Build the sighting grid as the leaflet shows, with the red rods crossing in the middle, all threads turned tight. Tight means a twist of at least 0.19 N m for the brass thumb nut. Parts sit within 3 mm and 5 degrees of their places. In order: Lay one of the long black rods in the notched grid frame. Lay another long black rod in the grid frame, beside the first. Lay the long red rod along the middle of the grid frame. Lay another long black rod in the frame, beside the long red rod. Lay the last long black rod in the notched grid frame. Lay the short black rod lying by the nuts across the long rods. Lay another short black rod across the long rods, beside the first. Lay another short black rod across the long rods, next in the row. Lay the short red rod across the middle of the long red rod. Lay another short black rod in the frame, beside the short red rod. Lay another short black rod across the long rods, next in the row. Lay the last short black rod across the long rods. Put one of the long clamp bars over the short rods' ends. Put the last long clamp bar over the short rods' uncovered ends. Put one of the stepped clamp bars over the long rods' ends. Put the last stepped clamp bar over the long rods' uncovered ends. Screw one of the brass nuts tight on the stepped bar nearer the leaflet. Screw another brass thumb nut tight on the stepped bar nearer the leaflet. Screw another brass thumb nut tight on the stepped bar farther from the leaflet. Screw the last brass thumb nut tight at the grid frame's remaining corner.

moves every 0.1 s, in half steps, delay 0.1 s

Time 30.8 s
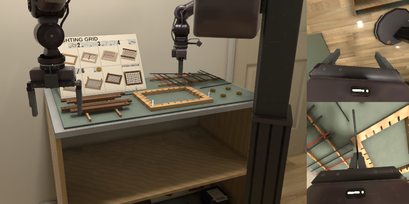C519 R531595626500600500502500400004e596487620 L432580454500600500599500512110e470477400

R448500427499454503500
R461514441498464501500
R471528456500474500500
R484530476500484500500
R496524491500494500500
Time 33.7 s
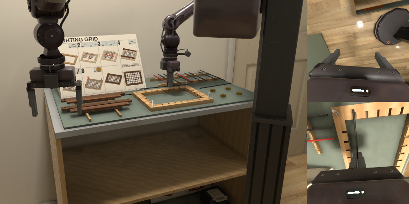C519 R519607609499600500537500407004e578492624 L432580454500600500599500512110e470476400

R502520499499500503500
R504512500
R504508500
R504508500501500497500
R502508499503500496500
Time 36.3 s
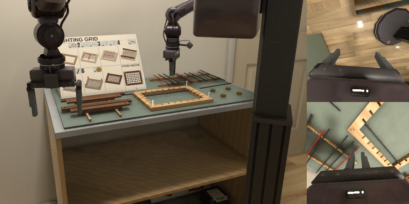C519 R524597636500600500460500408019e586489623 L432580454500600500599500512110e470476400

R518498595500580500500
R518500589503576501500
R514506573503562501500e468504508
R509512553500546500500
R504516531502528499500
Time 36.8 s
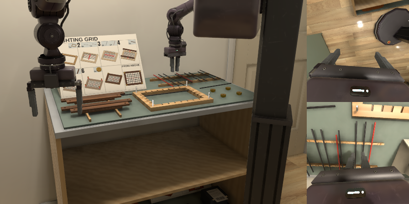C519 R528599660500600500411500454019e581491623 L432580454500600500599500512110e470477400

R505520511502512499500
R503512501
R504504498
hold
hold
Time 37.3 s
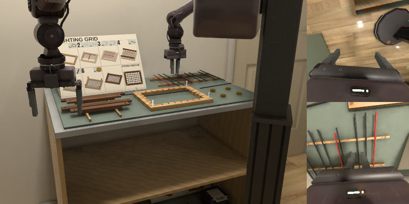C519 R528603663500600500407500462019e578492624 L433580454500600500599500512110e470477400

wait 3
R500498496
hold
R501496497
hold
hold
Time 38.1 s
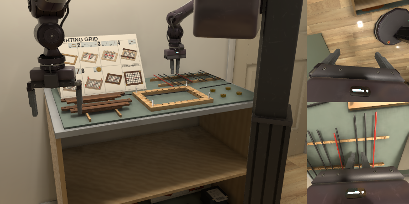C519 R528602663500600500408500462019e578492624 L432580454500600500599500512110e470477400

R501508497
R502520499
R502534499500502500500
R503540496
R503534496
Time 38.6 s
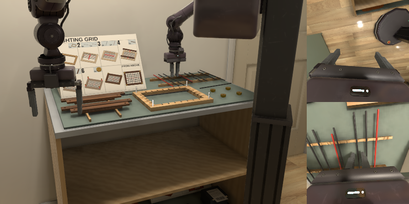C519 R528608663500600500407500463019e575494624 L432580454500600500599500512110e470477400

R502522499
R501510497
hold
hold
R502496499500500500481
hold
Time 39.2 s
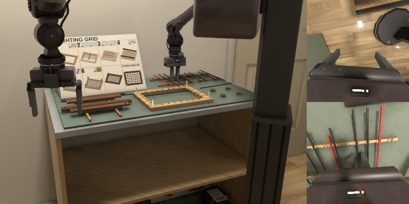C519 R528613663500600500407500463019e573496624 L432580454500600500599500512110e470477400

hold
hold
hold
hold
hold
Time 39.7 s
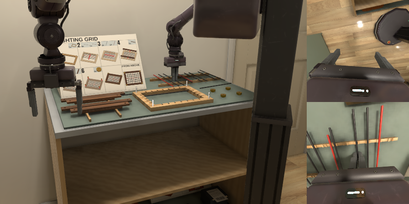C519 R528613663500600500407500463004e573496624 L432580454500600500599500512110e470477400

hold
R501484497
R501468497
R503444496
R503428492500496500500
R503434474500484500500
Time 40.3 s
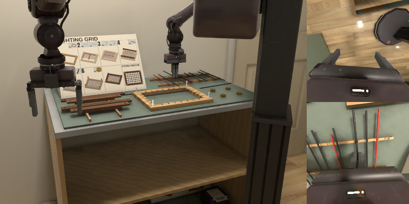C519 R528606663500600500407500463004e576494624 L432580454500600500599500512110e470477400

R506452455500472500500
R509474434500458500500
R509492416500446500500
R510498403500436500500
R510498394499430498500
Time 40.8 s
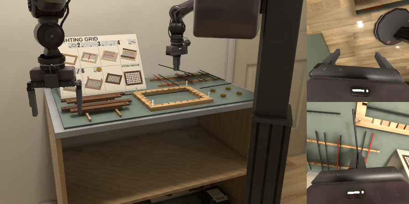C519 R530596649500600501423500436004e589489622 L432580454500600500599500512110e470477400

R504498392497428499500
R495500392498426501500
R485500397500424500500
R476500403500424500500
R471498414500432500500
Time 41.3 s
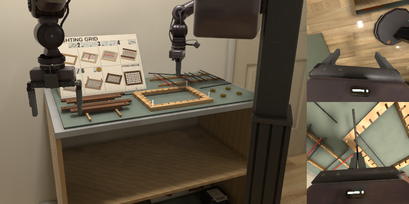C519 R529596621500600500483500401004e593488621 L433580454500600500599500512110e470477400

R474502426500440500500
R479514441498452501500e454508511
R484526457498466501500
R492526477500480500500
R500526491
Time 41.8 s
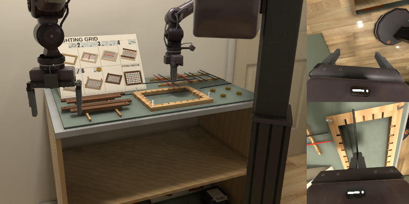C519 R522599603500600500534500406004e583490623 L432580454500600500599500512110e470477400

R501516497
R502506499500500500500
hold
hold
hold
hold
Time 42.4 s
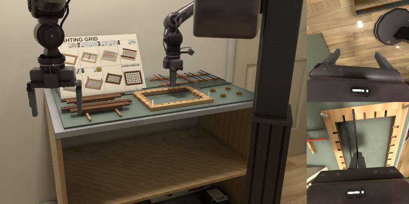C519 R522603602500600500537500407004e580492624 L432580454500600500599500512110e470477400

hold
hold
R502500499
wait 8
R502508499499500503500
R500520500
R499528498500498504500
R496530497
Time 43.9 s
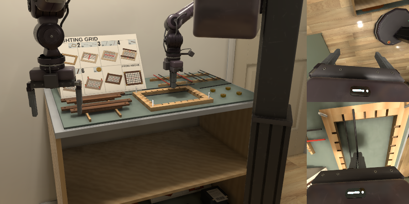C519 R522605602500600499537500407004e579492624 L432580454500600500599500512110e470477400

R500526500499500503500
R500520500
R504512500
R504506500
R504508500502500499500
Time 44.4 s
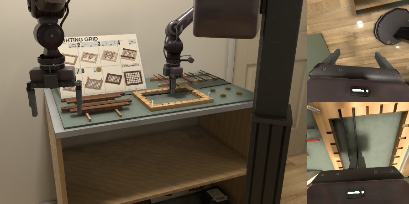C519 R521612602498600499538500407004e577494624 L432581454500600500599500512110e470477400

R504510498503500496500
R502510499
R500508500501500497515
hold
hold
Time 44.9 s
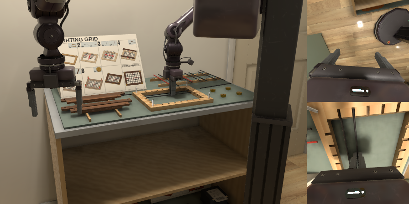C519 R522614602500600500538500407004e575496624 L432581454500600500599500512110e470477400

hold
hold
hold
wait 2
R502486499
R502470499
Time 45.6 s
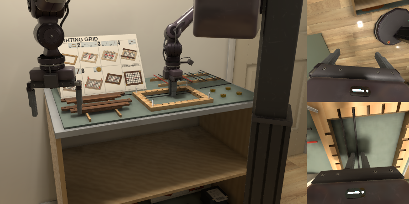C519 R522614602500600500538500407019e574496624 L432580454500600500599500512110e470477400

R502448499
R502430504500504500500
R499434521500518500500
R495452540500534500500
R491476566500554500500
